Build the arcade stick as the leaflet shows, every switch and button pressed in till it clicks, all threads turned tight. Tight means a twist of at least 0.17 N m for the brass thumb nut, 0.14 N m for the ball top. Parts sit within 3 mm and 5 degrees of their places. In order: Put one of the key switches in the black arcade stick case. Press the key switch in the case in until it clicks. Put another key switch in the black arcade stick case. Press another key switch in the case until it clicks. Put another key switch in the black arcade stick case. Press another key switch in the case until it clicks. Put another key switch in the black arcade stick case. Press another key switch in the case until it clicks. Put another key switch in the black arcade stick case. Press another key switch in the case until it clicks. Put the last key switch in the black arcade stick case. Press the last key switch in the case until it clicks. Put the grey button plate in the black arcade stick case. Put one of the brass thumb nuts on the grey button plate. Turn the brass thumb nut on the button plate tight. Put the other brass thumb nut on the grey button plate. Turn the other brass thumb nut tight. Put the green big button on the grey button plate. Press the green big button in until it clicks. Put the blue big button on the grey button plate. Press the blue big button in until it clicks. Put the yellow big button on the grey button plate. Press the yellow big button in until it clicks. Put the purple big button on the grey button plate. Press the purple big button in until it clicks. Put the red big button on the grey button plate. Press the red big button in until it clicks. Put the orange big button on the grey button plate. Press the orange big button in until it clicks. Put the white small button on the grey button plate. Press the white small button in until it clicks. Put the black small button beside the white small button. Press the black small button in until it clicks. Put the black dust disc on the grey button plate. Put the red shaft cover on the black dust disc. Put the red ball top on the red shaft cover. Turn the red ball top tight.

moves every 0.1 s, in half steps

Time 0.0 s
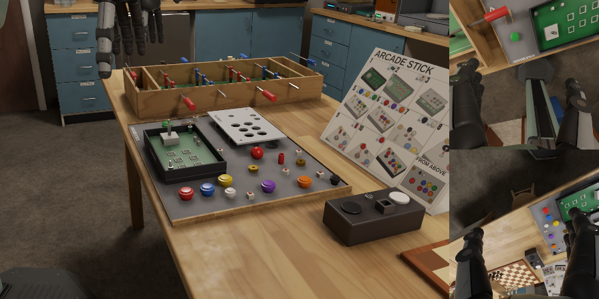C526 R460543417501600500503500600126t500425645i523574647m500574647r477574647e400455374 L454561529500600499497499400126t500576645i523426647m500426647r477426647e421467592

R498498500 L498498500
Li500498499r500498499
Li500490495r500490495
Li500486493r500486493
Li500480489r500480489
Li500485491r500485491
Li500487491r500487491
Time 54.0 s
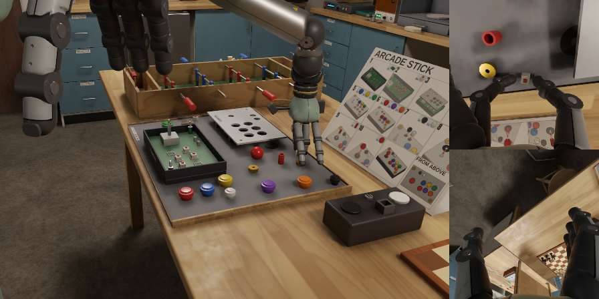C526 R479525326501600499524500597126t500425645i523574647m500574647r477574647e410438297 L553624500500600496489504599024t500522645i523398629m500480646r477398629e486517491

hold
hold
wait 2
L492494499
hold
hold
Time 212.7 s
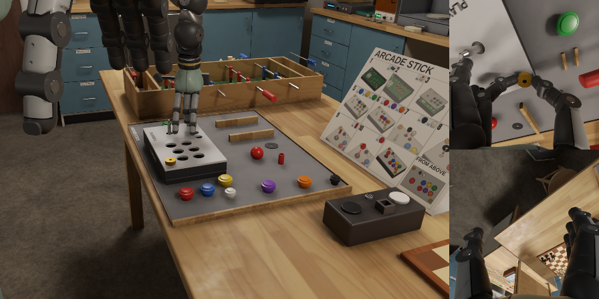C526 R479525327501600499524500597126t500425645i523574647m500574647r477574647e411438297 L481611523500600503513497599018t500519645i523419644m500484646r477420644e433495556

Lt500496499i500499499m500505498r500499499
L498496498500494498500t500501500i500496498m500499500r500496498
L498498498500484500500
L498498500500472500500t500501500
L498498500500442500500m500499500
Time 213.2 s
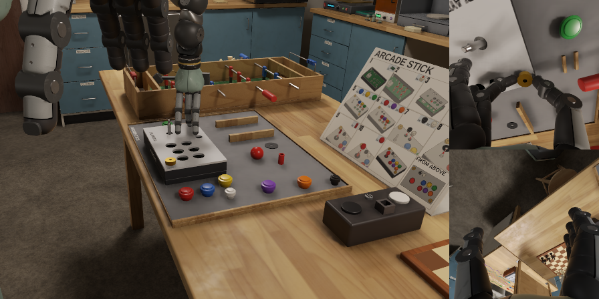C526 R479525327501600499524500597126t500425645i523574647m500574647r477574647e411438297 L481611523500600503501497600021t500522645i523417643m500482646r477418643e433495556

L498498500500412500500t500502500m500497500
L498498500500400500500t500503500
L498498500500398500500
L498498498500398500500t500501499
L498498500500396500500i500491495m500499500r500491495
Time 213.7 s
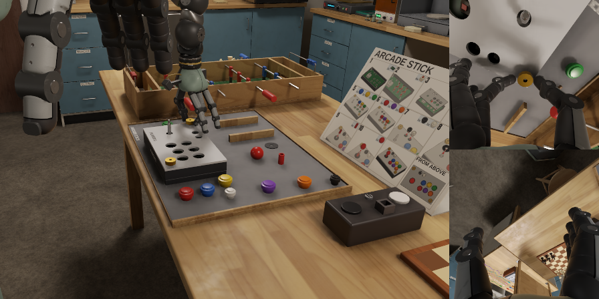C526 R479525327501600499524500597126t500425645i523574647m500574647r477574647e411438297 L482611523500600502422498563027t500524645i523417643m500480646r477417643e433495556

L498498500500396500500i500487492m500499500r500486491
L498498500500396500500i500487491m500498500r500485490
L496498500500398500500i500489492r500489492
L496498500500398498500i500493494r500493495
L498498500500396498500t500500501i500495496r500496497
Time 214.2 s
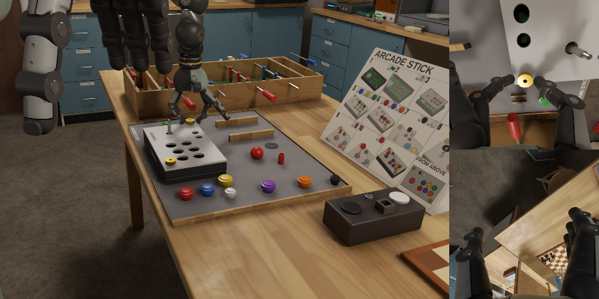C526 R479525327501600499524500597126t500425645i523574647m500574647r477574647e411438297 L482611524500600502404501471028t500524644i523400631m500478646r477400631e433495556

L498498500498404500500i500498498r500498498
L498498500498440500500i500496496r500499499
L496498500500480500500r500499499
Lr500497497
Li500497498r500497497
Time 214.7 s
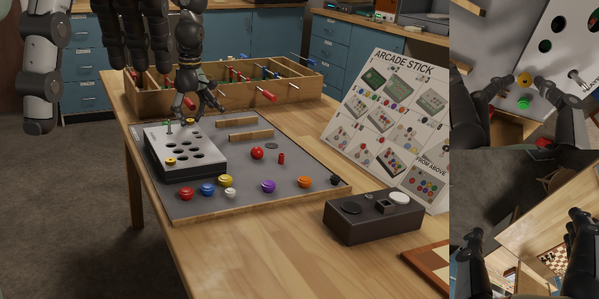C526 R479525327501600499524500597126t500425645i523574647m500574647r477574647e411438297 L481611524500600501427501431029t500524645i523400632m500477646r477399631e433494556

Lt500498500m500501501r500498498
L498496500500504500500t500494500m500504501
L498496500500512500500m500504500
L500498498500528498500t500494500m500506500
L500498498502550498500t500500499m500506500
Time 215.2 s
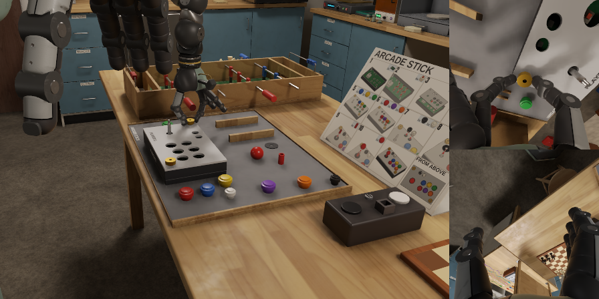C526 R479525327501600499524500597126t500425645i523574647m500574647r477574647e411438297 L481611523500600501420501440021t500521646i523398629m500481647r477400631e433494556

L498498500502580500500t500500499m500505500
L498498500500604500500t500494498i500501501m500506498
L498498498500614500500t500487496i500505504m500513494r500501500
L498498498500618500500t500482493i500506505m500520490r500504503
L498498498500616500500t500482493i500506505m500521490r500506505
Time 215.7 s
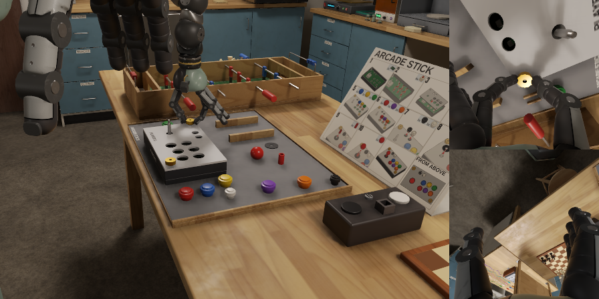C526 R479525327501600499524500597126t500425645i523574647m500574647r477574647e411438297 L481611523500600502404499529018t500520645i523401632m500484646r477404635e433495556

L498498498500616500500i500506505r500505504
L498498498502618500500t500483494i500506505r500503502
L498498498502618498500i500507505r500503502
L498498498500616500500i500507504
L498498498500610500500i500504503r500503502
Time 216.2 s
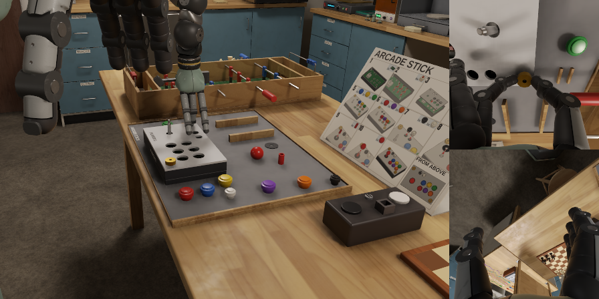C526 R479525327501600499524500597126t500425645i523574647m500574647r477574647e411438297 L481611523500600503482497598018t500519645i523411639m500484646r477410639e433495556

L498498498500568500500t500484494i500505503m500522490
L498498498500526500500i500505503
Lt500486495i500502501m500518492
Lt500488496i500502501m500516494r500501501
Lt500490497m500513495
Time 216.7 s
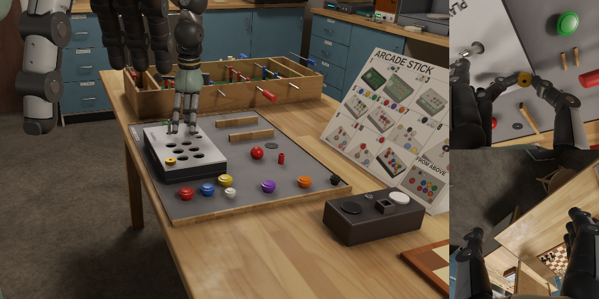C526 R479525327501600499524500597126t500425645i523574647m500574647r477574647e411438297 L481611523500600503513497599018t500519645i523415642m500483646r477412641e433495556

L498496498500498498500t500497499i500501500m500505499
L498498498500494498500t500500499i500499500m500501500r500500499
L498498498500486500500t500501500i500499500m500499500r500499499
L498498498500472500500
L498498500500440500500t500501500m500499500r500496497
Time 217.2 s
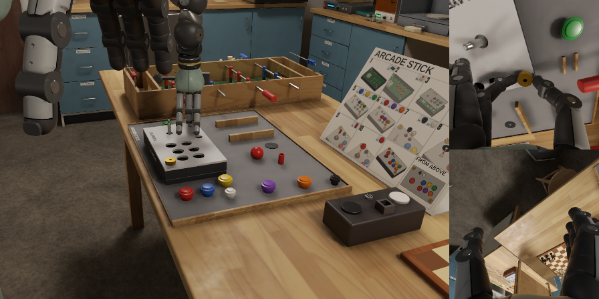C526 R479525327501600499524500597126t500425645i523574647m500574647r477574647e411438297 L481611523501600503496497600022t500522645i523415642m500482647r477416643e433495556

L498498500500412500500t500502500i500500499m500497500r500495497
L498498500500400500500t500503500m500496500r500495497
L498498500500398500500t500503499i500500499
L498498500500396500500r500498499
L498498500500396500500t500500499i500492495r500495497
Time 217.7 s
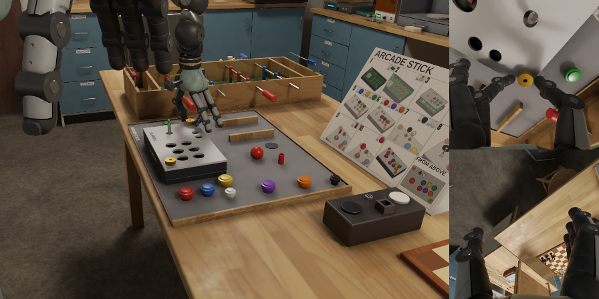C526 R479525327501600499524500597126t500425645i523574647m500574647r477574647e411438297 L482611523500600503416499554029t500525645i523415642m500478647r477412641e433495556

L498498500500396500500i500487492r500492494
L498498500500398500500i500486490r500493495
L498498500498396498500i500490492r500488491
L496498500498398498500
L496498500500398500500
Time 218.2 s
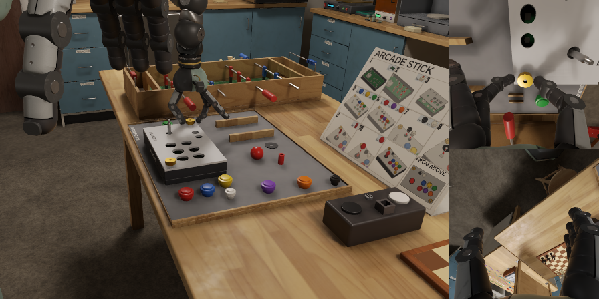C526 R479525327501600499524500597126t500425645i523574647m500574647r477574647e411438297 L482611524500600502407501462028t500524644i523403634m500478647r477401632e433494556

L496498500500402500500
L498498500500440500500r500497497
Lr500497497
hold
L498496498500500500500r500496496
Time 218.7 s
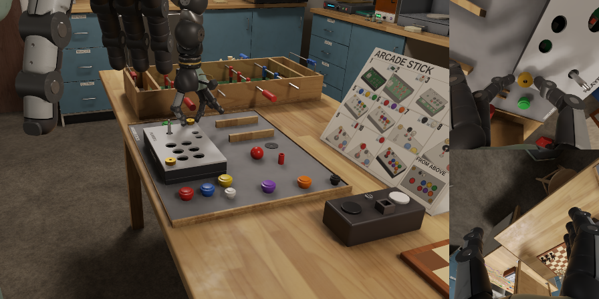C526 R479525327501600499524500597126t500425645i523574647m500574647r477574647e411438297 L482611524500600502427501432028t500524644i523403634m500478647r477400632e433495556

hold
hold
L496498500500504500500i500494495m500502500r500497498
L496500500500512500500t500496501m500506500
L496500498500528498500
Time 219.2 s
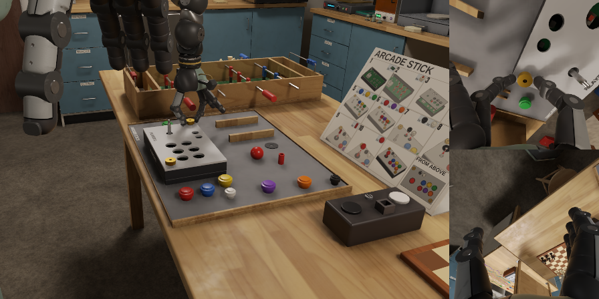C526 R479525327501600499524500597126t500425645i523574647m500574647r477574647e411438297 L481611524500600502423501436024t500523645i523399631m500481647r477398630e433495556

L498498498500550498500m500506500
L498496498500580500500t500495500m500501500
L498498498500604500500t500497499m500506498
L498498498502616500500t500491496i500502502m500514494r500504503
L498498500502618500500t500486494i500505505m500522490r500506505
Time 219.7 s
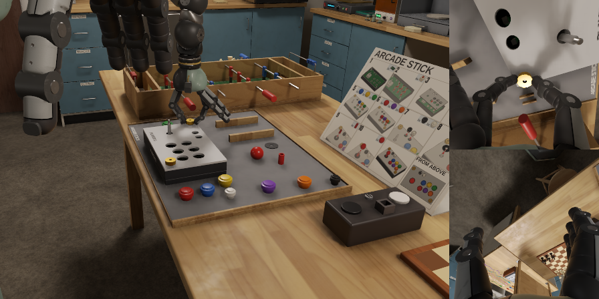C526 R479525327501600499524500597126t500425645i523574647m500574647r477574647e411438297 L481611523500600502402500518018t500520645i523398630m500484646r477400631e433495556

L498498498500618500500t500485494i500508507m500523490r500506505
L498498498500616500500i500507506r500506505
L496496498500618500500i500506505r500506505
L496496498500616500500i500506504r500507505
L496498498500616498500i500505503r500507504
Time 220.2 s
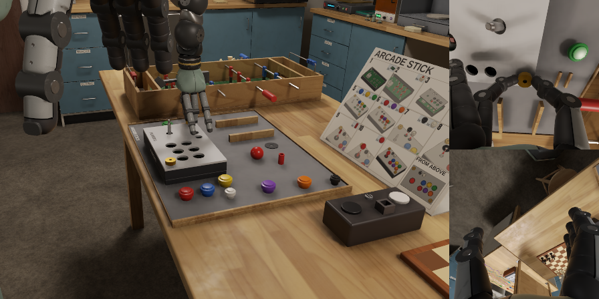C526 R479525327501600499524500597126t500425645i523574647m500574647r477574647e411438297 L481611523500600502471498596017t500520645i523409639m500485646r477409638e433495556

L496496498502608498500i500503502r500507504
L498496500502570500500i500505503r500507504
Li500506503r500507504
L498496500500504500500i500504502r500507504
Li500504502
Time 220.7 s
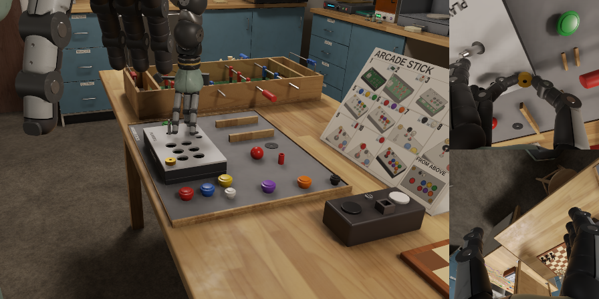C526 R479525327501600499524500597126t500425645i523574647m500574647r477574647e411438297 L481611523500600502513498599017t500520645i523416642m500485646r477419644e433495556

Li500505502r500503501
hold
hold
Li500503501r500501500
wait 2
L498496500500498500500t500493498i500499500m500511496
L498496500500494500500t500501500m500501500r500499500
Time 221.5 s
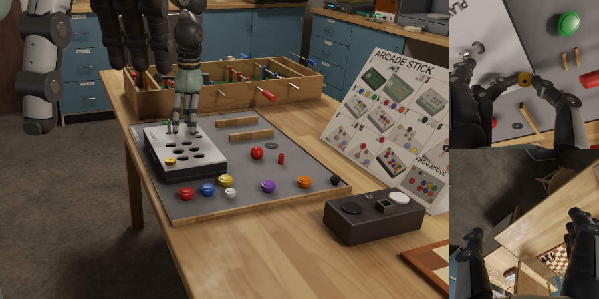C526 R479525327501600499524500597126t500425645i523574647m500574647r477574647e411438297 L481611523500600502512498599017t500520645i523422645m500484646r477422645e433495556

L498496500500486500500m500499500
L498496498500472500500t500501500
L498496498500442500500t500501500
L498498498500412500500m500500499
L498498500500400500500t500503499m500497499
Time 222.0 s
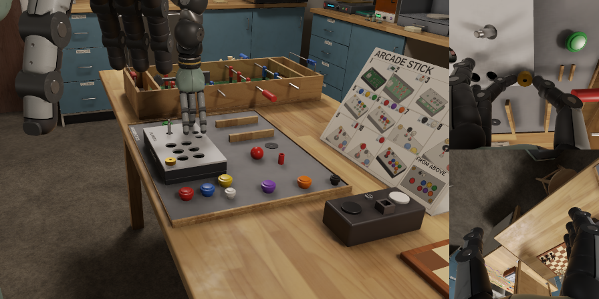C526 R479525327501600499524500597126t500425645i523574647m500574647r477574647e411438297 L481611523500600502469498595023t500522645i523421645m500482647r477421645e433495556

L498498500500398500500t500503499
L498498500500396500500i500499499r500499499
L498498500500398500500t500501500i500488493m500497500r500488493
L498498500500396500500t500499501i500486492r500484491
L498498500500398500500t500499501i500486492r500484490
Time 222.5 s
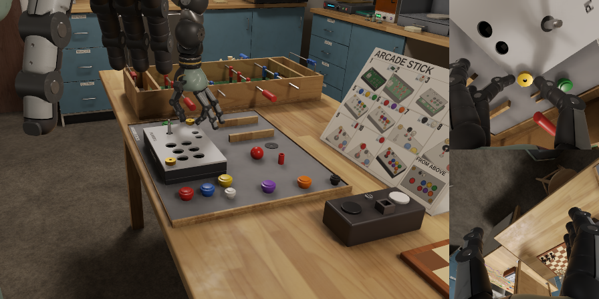C526 R479525327501600499524500597126t500425645i523574647m500574647r477574647e411438297 L482611524500600502404499529029t500525644i523412640m500478646r477412640e433495556

L498498500500396500500i500489492r500487491
L498498500500398498500i500490492r500491493
L496498500500396498500r500494495
L496498500500404500500i500495496
L496498500500440500500
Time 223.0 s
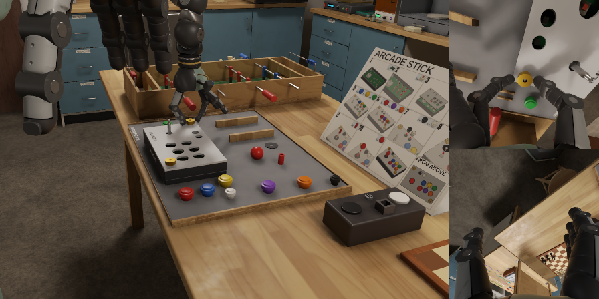C526 R479525327501600499524500597126t500425645i523574647m500574647r477574647e411438297 L481611524500600502421501439029t500524645i523399630m500477646r477398630e433494556

hold
hold
hold
hold
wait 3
L498500498500504500500t500496500m500502501
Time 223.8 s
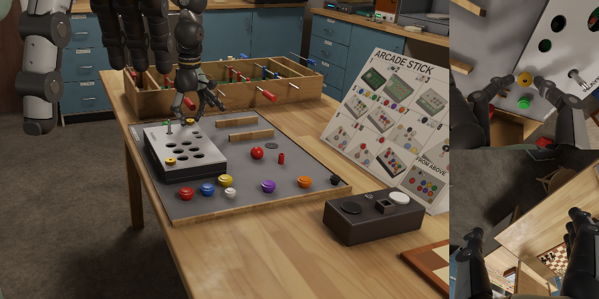C526 R479525327501600499524500597126t500425645i523574647m500574647r477574647e411438297 L481611524500600502427502432029t500524645i523398629m500477646r477398629e433494556

L498500498500510500500t500494500m500504501
L500498498500528500500m500504500
L498498500500550500500t500499500m500506500
L498498500500578500500m500506500
L498498500500604500500m500505500
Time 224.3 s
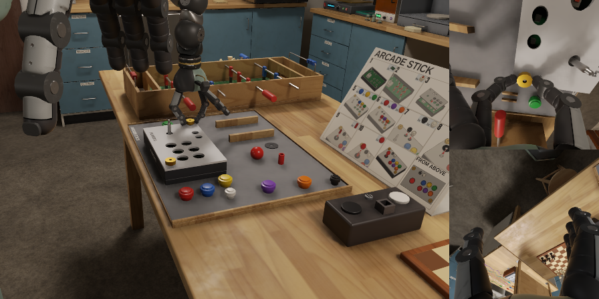C526 R479525327501600499524500597126t500425645i523574647m500574647r477574647e411438297 L481611524500600502407501464021t500522646i523398629m500482647r477398629e433495556

L498498498500616500500t500494498m500505498
L498498498500618500500t500487496i500504504m500513494r500505504
L498498498500618500500t500482493i500506505m500520490r500506505
L498498498500618498500i500506505m500521490r500506505
L498498498500618498500t500483493i500506505m500521490r500506505
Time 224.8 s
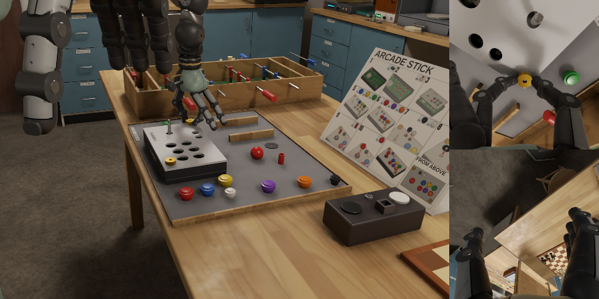C526 R479525327501600499524500597126t500425645i523574647m500574647r477574647e411438297 L481611523500600502426499567018t500520645i523403634m500484646r477403634e433495556

L498496498500616500500i500506505r500507505
L498496498502618500500i500507505r500507505
L498498498502610500500t500484494r500507504
L496496498500570500500r500507504
Li500505503r500507504
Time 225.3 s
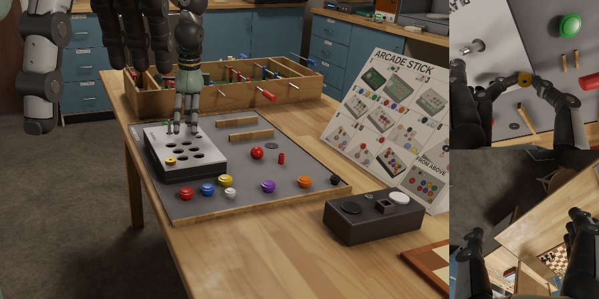C526 R479525327501600499524500597126t500425645i523574647m500574647r477574647e411438297 L481611523500600502511498599018t500519645i523411639m500484646r477413640e433495556

Li500505503r500507504
Li500505503r500507503
hold
Li500503501r500503501
L498496498
Li500502501
Li500504502
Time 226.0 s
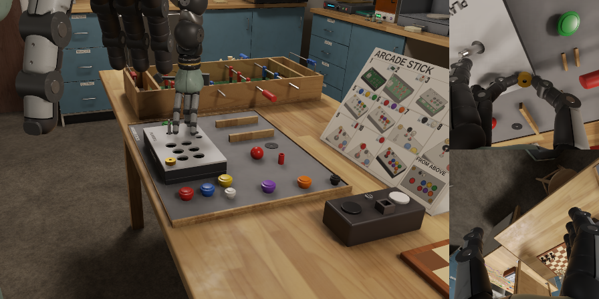C526 R479525327501600499524500597126t500425645i523574647m500574647r477574647e411438297 L481611523500600502512498599018t500519645i523418643m500484646r477422645e433495556

hold
hold
Lt500492497i500499500m500511496
L498496498500496498500t500499500i500498499m500501500
L498496498500486498500t500501500i500498499m500499500
L498496498500472500500
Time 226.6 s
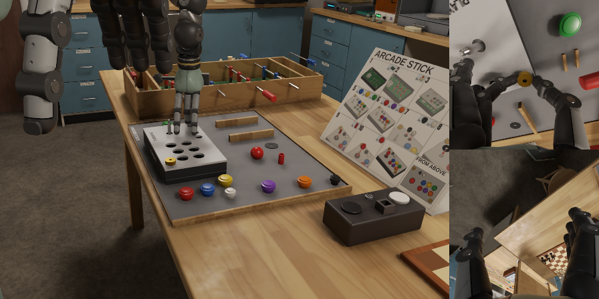C526 R479525327501600499524500597126t500425645i523574647m500574647r477574647e411438297 L481611523501600502507498600020t500521645i523419644m500483647r477422645e433495556

L498496498500442500500t500500499m500499500
L498498500500412500500t500501500m500499500
L496498500500398500500t500503500m500497500
L496498500500396500500m500497500
L498498500500398500500t500503499
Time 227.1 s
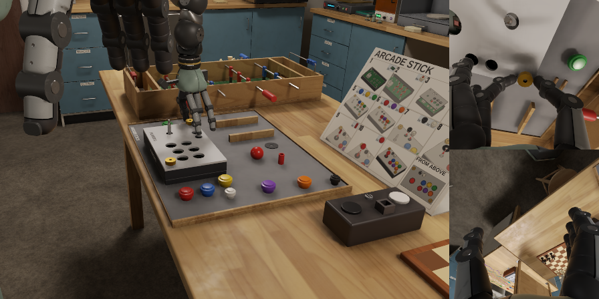C526 R479525327501600499524500597126t500425645i523574647m500574647r477574647e411438297 L481611523500600502436498577026t500524645i523419644m500480647r477422645e433495556

L498498500500396500500t500501500i500493496m500498500r500492496
L498498500498398500500t500499500i500487492r500487493
L498498500498396500500t500499500i500487492r500486492
L498498500500398500500i500487491m500499500r500487492
L498498500500398500500i500490492r500490493
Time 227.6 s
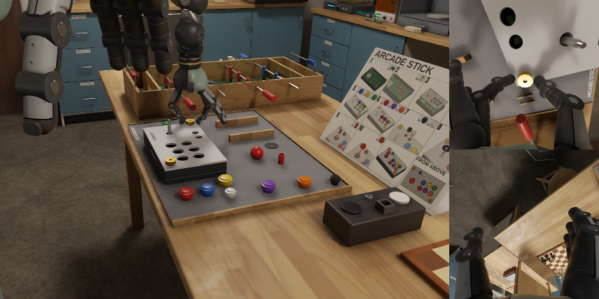C526 R479525327501600499524500597126t500425645i523574647m500574647r477574647e411438297 L482611523500600502400500491028t500524645i523405636m500478647r477407637e433495556

L498498500500396500500i500493494r500491493
L496498500500404500500i500496496r500494495
L496498500500440500500
Lr500498498
L498496500500496500500i500499499
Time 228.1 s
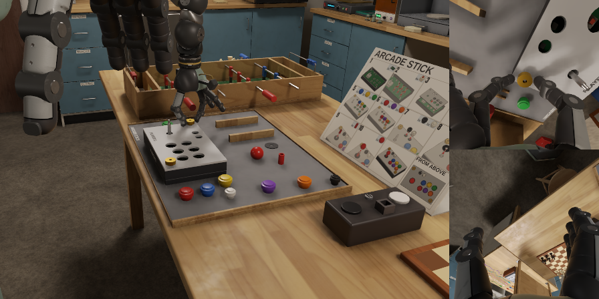C526 R479525327501600499524500597126t500425645i523574647m500574647r477574647e411438297 L481611524500600502427501431028t500524645i523398629m500478647r477398630e433495556

hold
L498498498
L498498498500502500500t500498500m500502500
L498498500500506500500t500495500m500505500
L498498500500512498500t500495500
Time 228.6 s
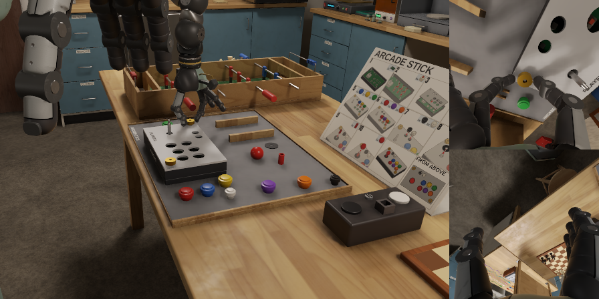C526 R479525327501600499524500597126t500425645i523574647m500574647r477574647e411438297 L482611524500600502426501432025t500523645i523398629m500479647r477398629e433495556

L498500498500528498500t500495500m500505500
L498498498500550500500t500500499m500505500
L498498500500580500500t500498499m500502499
L498498500500604500500t500493497i500501502m500510496r500502502
L498498498500614500500t500486495i500504503m500517492r500504504
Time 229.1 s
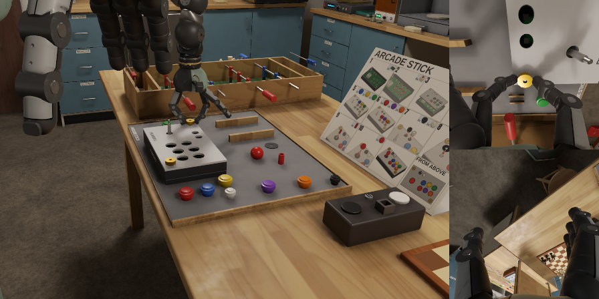C526 R479525327501600499524500597126t500425645i523574647m500574647r477574647e411438297 L482611523500600501401500485020t500521645i523398629m500483647r477398629e433495556

L498498498502618498500t500483494i500506505m500522490r500506505
L498498498502618498500i500506505r500506505
L498498498500616500500i500506505r500506505
L498498498500618500500i500506505r500507505
L498496498500618500500i500507505r500507505
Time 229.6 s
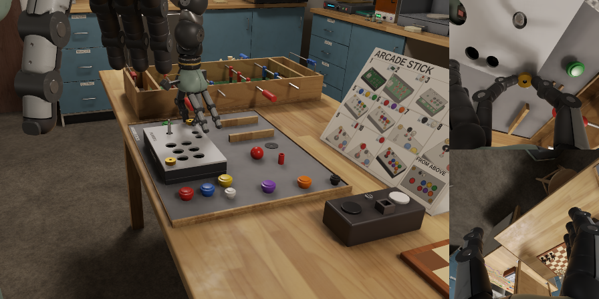C526 R478525327501600499524500597126t500425645i523574647m500574647r477574647e411438297 L481611523500600502433498574018t500520645i523405635m500484646r477405635e433495556

L498496498500618500500i500507504r500507504
L498498498500610498500i500507504r500507504
L498496498500568498500i500507504r500507504
L500496498500526500500i500507504r500507504
Li500507504r500506503
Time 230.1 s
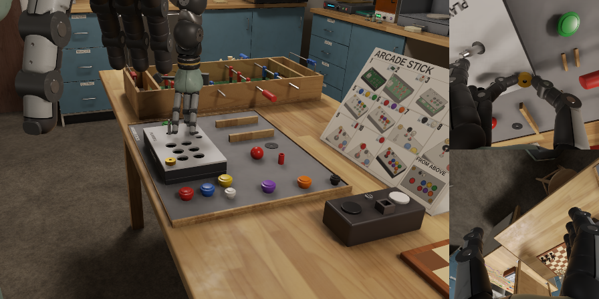C526 R478525327501600499524500597126t500425645i523574647m500574647r477574647e411438297 L481611523500600502513498599018t500520645i523416642m500484646r477417643e433495556

hold
Lt500489496i500502501m500516494r500501501
L500496498500496498500t500496499i500499499m500506498r500499499
L500496498500494498500t500501500i500497498m500499500r500498499
L500498498500486500500
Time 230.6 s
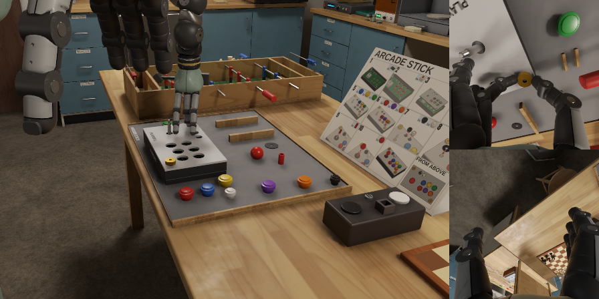C526 R478525327501600499524500597126t500425645i523574647m500574647r477574647e411438297 L481611523501600502511498599020t500521645i523420644m500483646r477419644e433495556

L498498498500470500500t500501500i500498499
L498498498500440500500m500499500
L498498498500412500500t500502500m500497500
L498498500500398500500t500502500
L496498500500398500500t500502499
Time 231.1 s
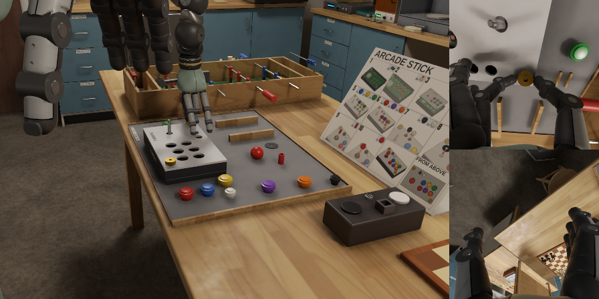C526 R479525327501600499524500597126t500425645i523574647m500574647r477574647e411438297 L482611523500600502452498587025t500524645i523417643m500480646r477418643e433495556

L496498500500398500500
L498498500500396500500i500495498m500499500r500495497
L498498500500396500500i500489493m500499500r500487492
L498498500500398500500t500500501i500487491m500498500r500487491
L498498500498398500500i500488492r500487491
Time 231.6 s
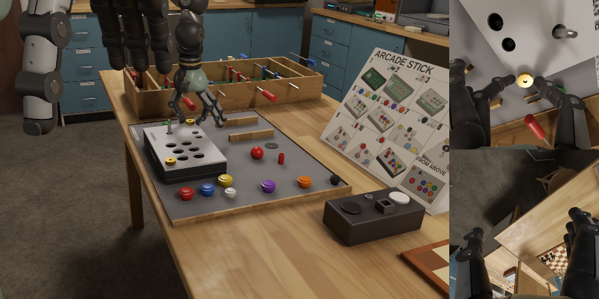C526 R479525327501600499524500597126t500425645i523574647m500574647r477574647e411438297 L482611523500600502400500509028t500524644i523409638m500479646r477408638e433495556

L498498500498398500500i500490493r500490493
L496498500500396500500i500493495
L496498500500404500500r500497497
L496498500500440500500r500499499
L498498500500480500500i500499499r500497497
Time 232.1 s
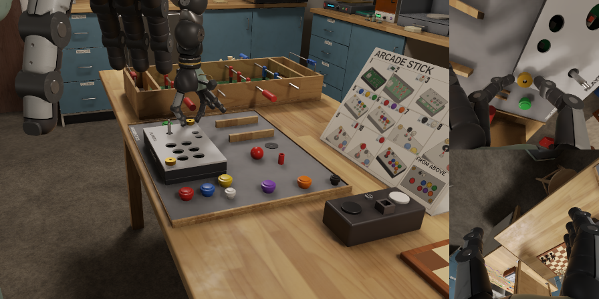C526 R479525327501600499524500597126t500425645i523574647m500574647r477574647e411438297 L481611524500600501426501433029t500524645i523398630m500478646r477401632e433495556

Lr500497498
Lr500496496
Lr500497498
hold
hold
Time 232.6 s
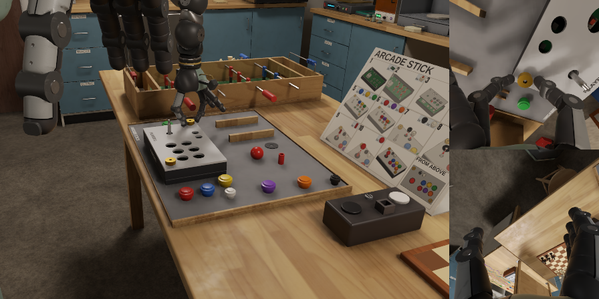C526 R479525327501600499524500597126t500425645i523574647m500574647r477574647e411438297 L482611524500600501427501432029t500524645i523398629m500478646r477396628e433495556

hold
hold
L498498500500502500500t500496500m500503501
L498498500500510500500t500494500m500504501
L498498500500528500500m500505500
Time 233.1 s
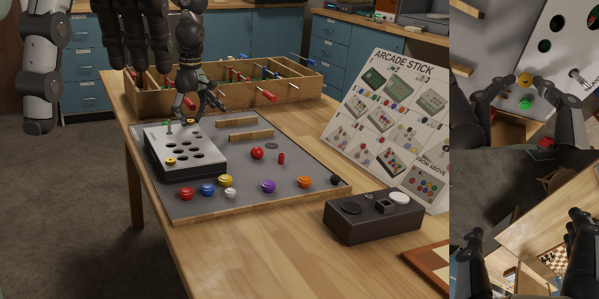C526 R479525327501600499524500597126t500425645i523574647m500574647r477574647e411438297 L482611524500600501423501436024t500522645i523398629m500480647r477398630e433495556

L496498498500550500500t500499500m500506500
L498500500502580498500m500506499
L498500500502604498500t500497499m500502499
L498500500500614500500t500490497i500502502m500509496r500501500
L498500498500618500500t500485495i500505505m500516493r500504503
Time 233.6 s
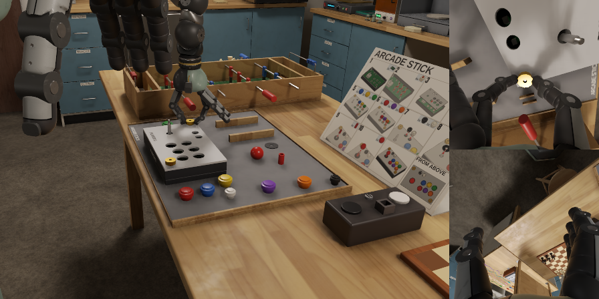C526 R478525327501600499524500597126t500425645i523574647m500574647r477574647e411438297 L482611523500600502401500517019t500520645i523398630m500484646r477400632e433495556

L498498498500618500500t500483493i500506505m500521490r500507505
L498498498500618500500i500506505m500521491r500506505
L498498498500616498500t500489496i500506505m500515494r500504503
L498498498500618498500t500491497i500506505m500512496r500502501
L498498498502618498500t500489496i500507505m500515494r500502501
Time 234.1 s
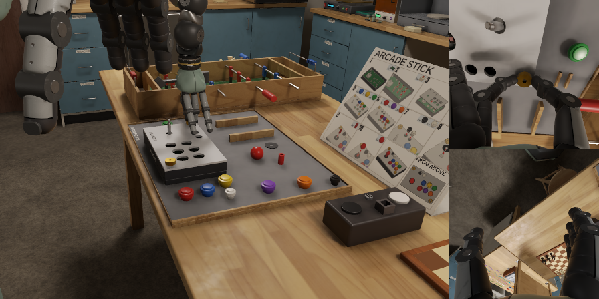C526 R479525327501600499524500597126t500425645i523574647m500574647r477574647e411438297 L481611523500600502471498596018t500520645i523407637m500484646r477410639e433495556

L498498498502610500500t500493498m500509497r500502501
L498498500500570500500t500491497m500512496r500505503
L496498498500478500500t500490496i500502501m500514495r500505503
L492498499t500490497i500502501m500513495r500505503
Li500502501
